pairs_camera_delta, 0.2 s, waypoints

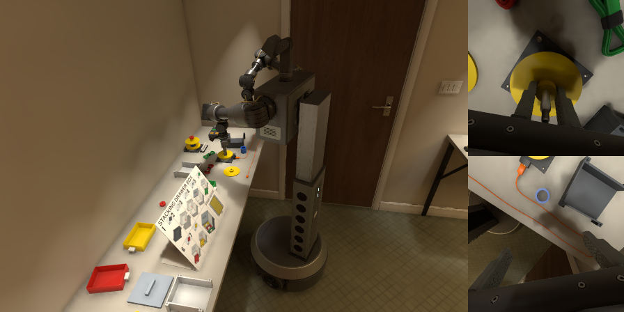R 109 -240 1894, 8 83 55, -56 -41 72, 110. L -63 -24 1924, 8 84 54, -16 -52 84, 29. Base. Camera 1068, -8 -84 -54

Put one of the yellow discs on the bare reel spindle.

R: position x=+0 y=+0 z=+1 rotation rx=-0.1 ry=+0.0 rz=+0.0 | L: position x=+0 y=+7 z=+7 rotation rx=+0.3 ry=-0.1 rz=+0.1 grip=-29 | base forward=+0 left=+0 turn_left=+0.0
